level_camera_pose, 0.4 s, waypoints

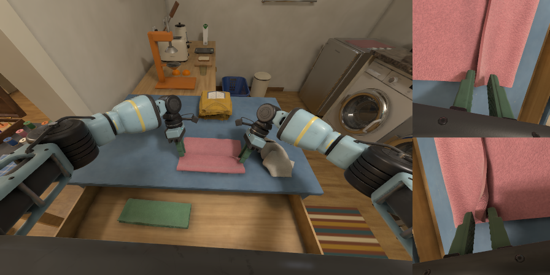R 151 505 336, -39 85 -36, 5 41 91, 20. L -105 500 364, 17 90 -41, -5 -41 -91, 20. Base. Head 3 48. Camera 1333, 0 74 67, 100 0 0
R538626334461585464505541591020 L474625341517590459495459409020 B500500500 E500500

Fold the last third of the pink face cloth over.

R538626341479596480506522597023 L474625347510597479496479402024
